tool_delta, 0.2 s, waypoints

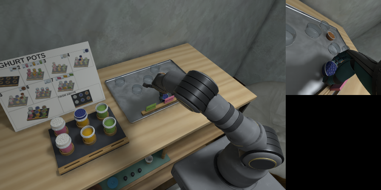R 145 713 662, 0 100 0, 51 0 86, 45, tips 12 9 104, 18 66 105, 3 66 106. Base. Camera 738, 4 73 68, 100 -5 0

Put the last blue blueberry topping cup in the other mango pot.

R502496482500500501485t501511499i500495500m500497499 B499501500
